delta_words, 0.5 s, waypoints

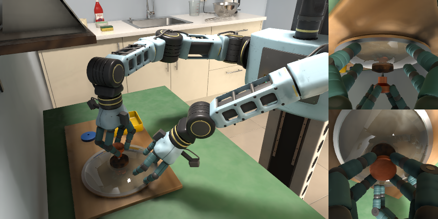R -142 416 545, 0 100 0, 59 0 81, 18, tips 20 -17 129, 19 17 130, -19 17 130, -19 -17 130. L -59 464 522, -63 76 17, -25 0 -97, 64, tips 18 41 131, 19 -40 131, -19 -42 131, -19 41 131. Base. Camera 512, -1 48 88, 100 2 0

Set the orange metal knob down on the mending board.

R up 5 tipaway 0 close 14t499508498i501484493m501485494r501515494 L down 8 tipaway 0 open 3t500501500i500499500m500500500r500500500 B500500500
